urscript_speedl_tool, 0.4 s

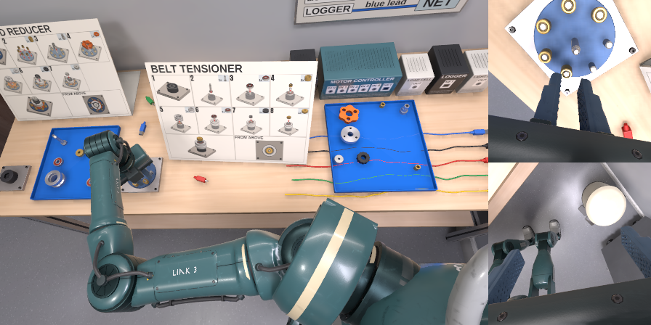R 729 534 21, 0 100 0, 85 0 -53, 110. L -362 736 274, 0 100 0, 77 0 64, 20. Base. Camera 790, -9 92 39, 100 10 0

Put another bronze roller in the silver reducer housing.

speedl(in_tool([0.000, 0.000, 0.000, 0.00, 0.00, 0.00]), a=5) # right
rq_move(0) # right
speedl(in_tool([-0.129, 0.174, -0.122, 0.00, 0.00, 0.00]), a=5) # left
rq_move(195) # left
set_base([0.000, 0.000, 0.000])
